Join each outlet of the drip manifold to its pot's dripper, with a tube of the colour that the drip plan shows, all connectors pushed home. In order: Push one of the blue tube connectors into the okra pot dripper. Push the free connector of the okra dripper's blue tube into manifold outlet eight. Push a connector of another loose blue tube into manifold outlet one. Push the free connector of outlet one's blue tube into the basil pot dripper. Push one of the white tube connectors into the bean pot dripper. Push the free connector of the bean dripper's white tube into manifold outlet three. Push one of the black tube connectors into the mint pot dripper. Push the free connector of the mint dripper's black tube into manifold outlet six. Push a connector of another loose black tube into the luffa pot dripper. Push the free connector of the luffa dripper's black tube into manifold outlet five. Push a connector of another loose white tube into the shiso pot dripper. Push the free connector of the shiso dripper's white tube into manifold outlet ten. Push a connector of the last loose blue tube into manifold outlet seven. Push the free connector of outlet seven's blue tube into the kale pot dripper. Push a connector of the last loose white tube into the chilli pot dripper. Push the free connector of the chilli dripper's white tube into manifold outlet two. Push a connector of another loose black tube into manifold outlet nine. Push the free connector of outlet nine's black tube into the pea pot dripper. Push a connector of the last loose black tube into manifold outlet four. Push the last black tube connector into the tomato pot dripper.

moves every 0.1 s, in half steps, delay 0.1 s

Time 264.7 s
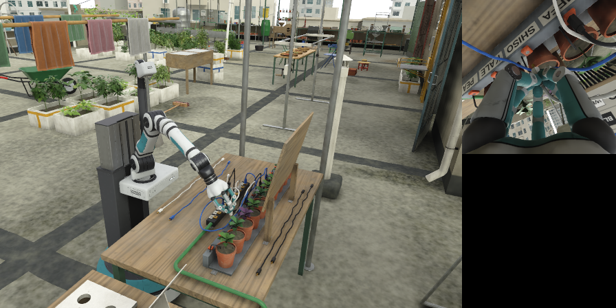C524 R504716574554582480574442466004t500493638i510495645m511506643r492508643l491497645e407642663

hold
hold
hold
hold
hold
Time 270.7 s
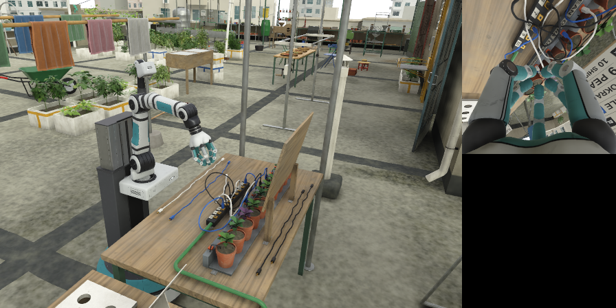C524 R477674619537591483564462434022t500480645i519494644m511515645r489515645l481494644e379628697

R516500620516524512500
R521510619516522510500t500499500
R523516618516522510500
R523524616516524512500
R526532614516524512500
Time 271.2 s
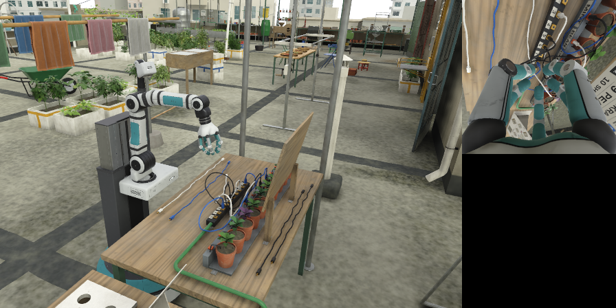C524 R482675652524596489551478417030t500477646i522493646m514519646r486519646l478493646e375628700

R529540611516524510500
R529548607518524510500
R529556601518524510500
R530564597516522510500
R529574590516522510500
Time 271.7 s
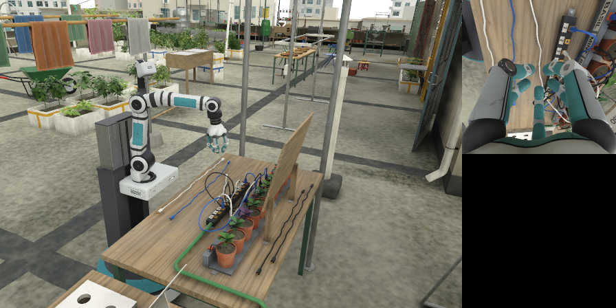C524 R490689684511599499529496404031t500477646i522493646m514519646r486519646l478493646e383628699

R527584582516524510500
R526592569516524510500
R524600557516524510500
R519608543514524509500
R516610530513522507500
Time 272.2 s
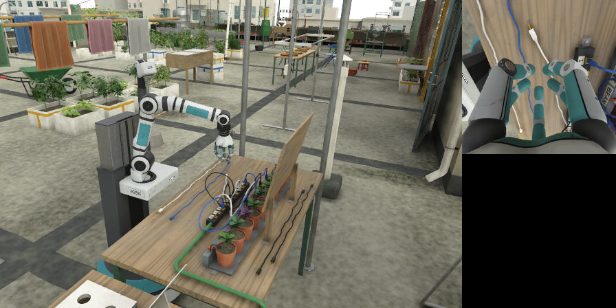C524 R496711703503599510509510401031t500477646i522493646m514519646r486519646l478493646e395630699

R511596517509512504500
R505574505504504501500
R500540500
hold
hold
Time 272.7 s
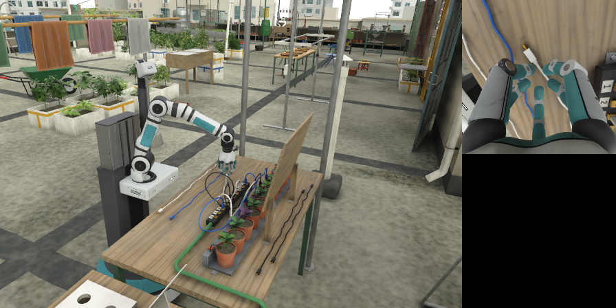C524 R499734708500599516498516401031t500477646i522493646m514519646r486519646l478493646e405633699

R498496498
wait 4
R498498498
hold
hold
hold
R495512521500504500500
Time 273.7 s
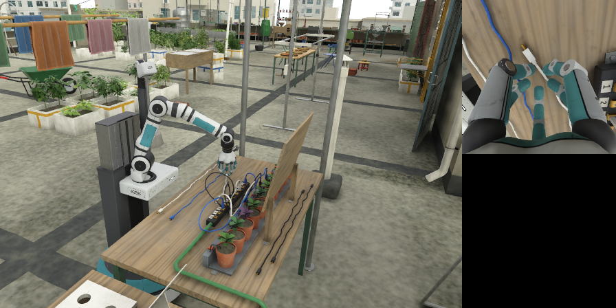C524 R500734708500599516498516401031t500477646i522493646m514519646r486519646l478493646e405633699

R495526542500506500500
R496528544
R497524530502502500500
R498522518
R498520508
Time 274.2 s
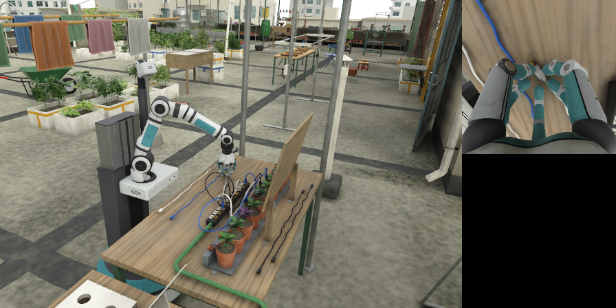C524 R499740716500599517495517402031t500477646i522493646m514519646r486519646l478493646e407633701

R498518502
R496518499
hold
R498504498
hold
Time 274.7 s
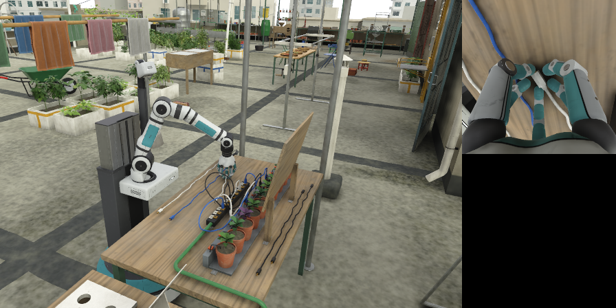C524 R499744717500599517495517402030t500476646i522493646m513519646r486518646l478493646e409634702

R498502500
Rm501501501r500501501
hold
Rt500501500i499500500m500500501r501500501l501500500
R498504500t500504500i496501500m498497500r503497500l504501500
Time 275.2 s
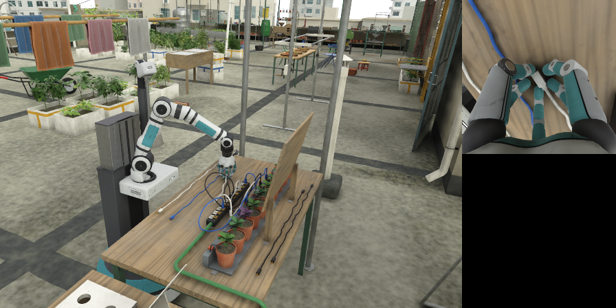C524 R499744717500599517495517402030t500476646i522493646m513518646r486518646l478493646e409634702

hold
Rt500499500i496501500m498496500r503497500l504501500
Ri496501500m501501500r500501500l504501500
Ri496501500l504501500
Ri496501500l504501500
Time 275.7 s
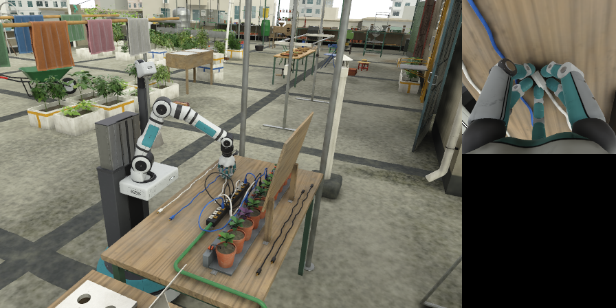C524 R499744717500599517495517402028t500476647i517494647m512517646r487516646l483494647e409634702

Ri495502500l505502500
Rl505502500
Ri499500500l505502500
Ri498501499l501500499
Rt500503499i495501497m499498499r502498499l504501497
R496502499
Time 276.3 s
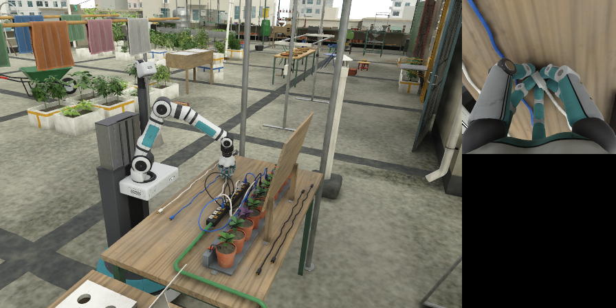C524 R499744717500599517495517402028t500476646i515496647m512517646r487517646l487496647e409634702

R497498497511500498500t500502499
R497494495523500499500
R498494491529500498500
R497494493527500498500
R497496495517500498500
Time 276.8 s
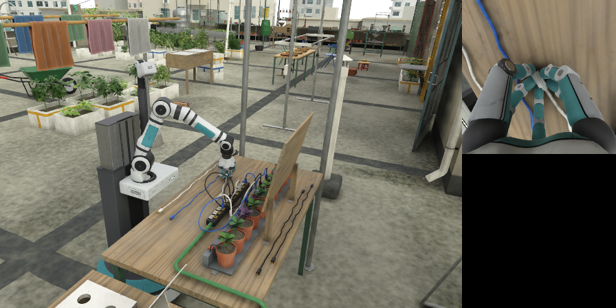C524 R499744717501595532495532406027t500477646i514496647m513517646r488517646l487496646e410634698

hold
R498498500
hold
Rt500505498i491503495m495495497r505494496l508502495
Rt500517491i475508482m485481486r515480485l524507483
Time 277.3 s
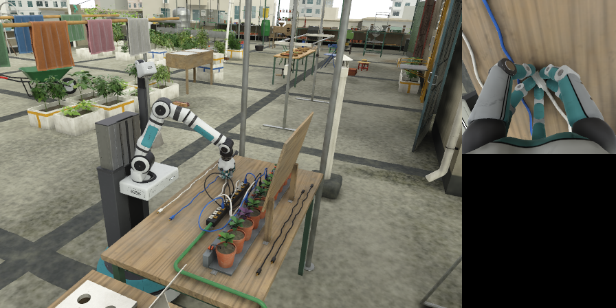C524 R499743717502593537495537407027t500477646i514496647m513517646r488517646l487496646e410634698

Rt500530480i460513463m476468468r524467467l539512463
Rt500535472i455514448m472464456r528463455l544514449
Rt500531475i455511449m472469459r529469459l544510450
Rt500522483i455509450m471469458r528474462l542513452
R498496500t500520484r529475463l541516453
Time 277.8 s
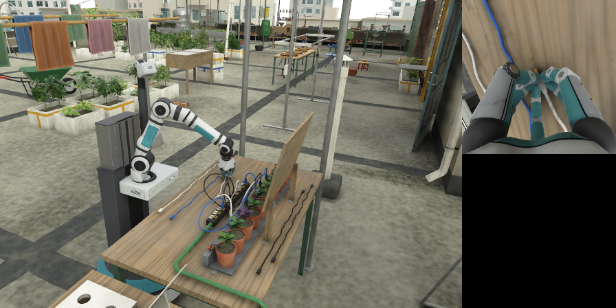C524 R499743717502593537495537407010t500489640i513500645m511510643r489505641l491495644e410634698

R498482500r529476463l541516452
R498466500i455508449m471469457r530476463
R498450500
R498442500i454507449r531477463l541516452
R498458500
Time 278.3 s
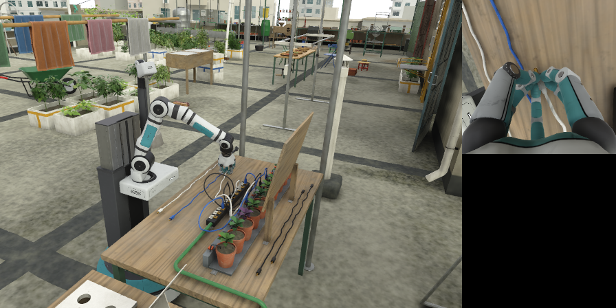C524 R499735717502593537495537407010t500489640i512500645m511510643r489505641l491496644e407633698

Rt500519485i454507448m470470457r532478463l541517451
hold
hold
Rt500519486i453506447m469470456r534479463
hold
hold
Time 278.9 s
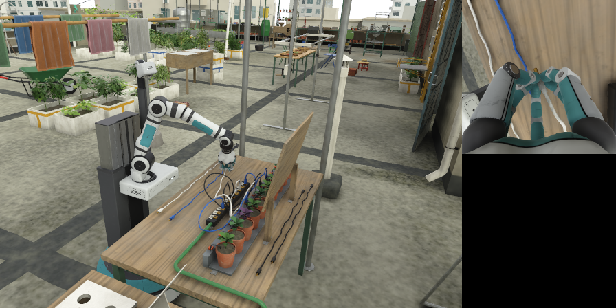C524 R499732717502593537495537407010t500489640i512500645m511510643r489506641l491496644e405633698

R497510497t500518486i453505446m469470455r535480462l541517450
R496524499
R498530500
R498530500t500517487m468471455r536481462
R498530500
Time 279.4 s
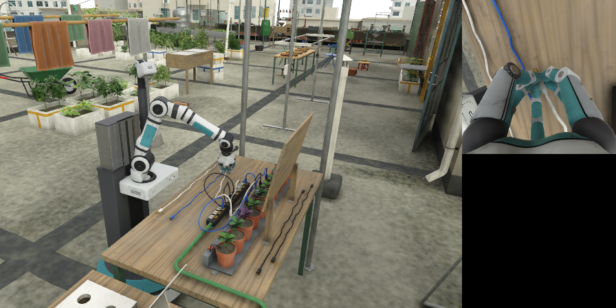C524 R499737717502593537495537407009t500490640i512500645m511510643r489506641l491496644e407633698

R498528500i453504445m467471454r537481462l541517449
R498516500
hold
R497498497
Rt500516488i452504444l541518449
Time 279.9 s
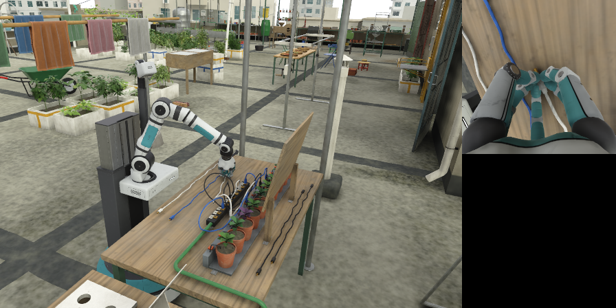C524 R499743717502593537495537407009t500490640i512499645m511510643r489506641l490496644e409634698

R498498500
hold
Rm466472453l541518448
R498498500
Rt500515489i452503443m466472454
hold
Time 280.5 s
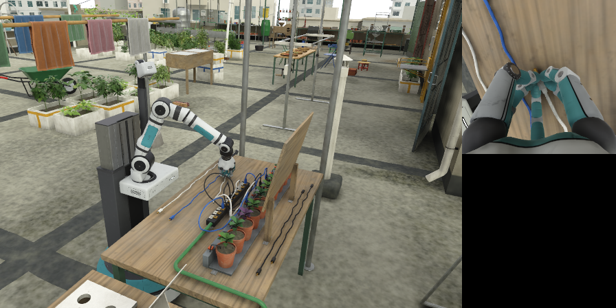C524 R499743717502593537495537407009t500490640i512499645m511510643r489506641l490496644e409634698

R498498500
Rm465473453
Rt500511493i457506455m472474464r531482471l534515466
Rt500503498i486501492m490492493r508494494l512505492
Rt500499500i500500501m500500501r500500501l501500500
Ri501500500m500501500r500501500l500501500
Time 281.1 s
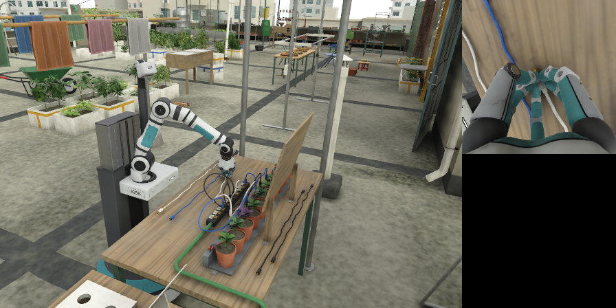C524 R499743717502593537495537407010t500489641i511498645m511510643r488506642l490496645e409634698

Rt500499500m500500499l500501499
Rt500499500i501500499m499500498r501501499l500501499
Rt500497500i503499499m500501498r500502499l498500499
Rt500490502i510496500m503507500r498508501l491498500
Rt500487504i516493501m505512502r496510503l486496501
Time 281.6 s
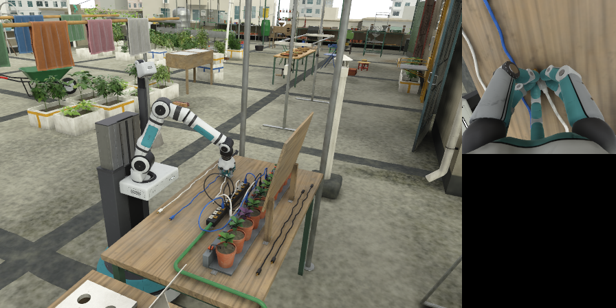C524 R499743717502593537495537407016t500487641i514498645m514513644r486509643l488495645e409634698

Rt500488505i513494502m505514503r496512504
Ri507496501m503507502r498509502l491498501
Rt500496502i502499501m500501501r500506501
Rr500503501l498500501
hold
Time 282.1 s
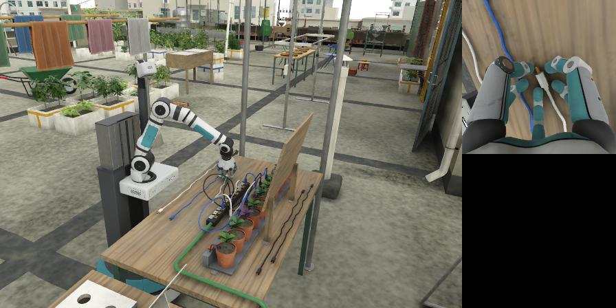C524 R499743717502593537495537407041t500473646i527491646m518525646r483522646l474492646e409634698

Rt500499500
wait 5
R496498499
hold
hold
R498494498498500500500m500501500r501500500l501500500
R497478495494500501500t500503500i496501500m498498500r503497500l504501500
R497458493487500501500t500504500i495501500m498497500r503496500l505501500
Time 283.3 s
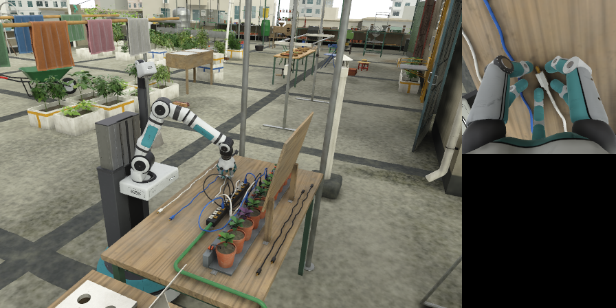C524 R499742716502593536495536407042t500471646i528491647m517524646r483523647l473491647e409634698

R498442483481500502500t500504500r503496500
R496438472477500501500t500503500i497501500m498497500
R496470470479500502500t500506497i491503495m495493496r506492495l510503495
R495508474484500500500t500501500i499501500m500500501r500499500l500501500
R497518485t500501500i498501499m499499500r501498499l502501499
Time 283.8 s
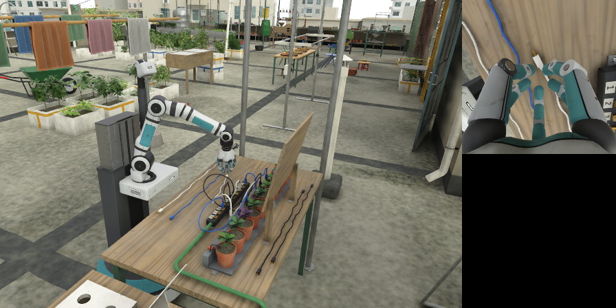C524 R499732710501598518495518402026t500479645i519494644m513517644r489516644l482494645e404632699

Rt500506498i492503497m495493497r505493496l508503496
Rt500499501i502499501m500500501r499502501l497499501
R498498500
R498500500500502500500
R499506506500508500500
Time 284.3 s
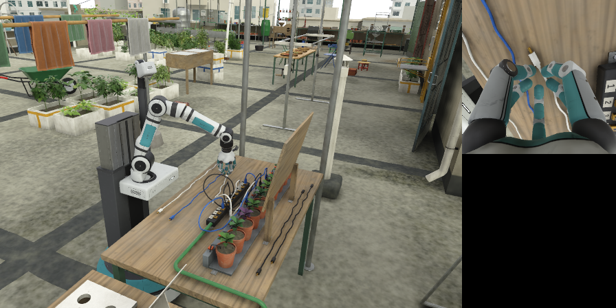C524 R499733709501599517495517402027t500478646i520493646m513517646r488517646l480494646e404632699

R498512510500516500500
R497514514500520500500
R497514516500520500500
R500516518
R502520521500504500500
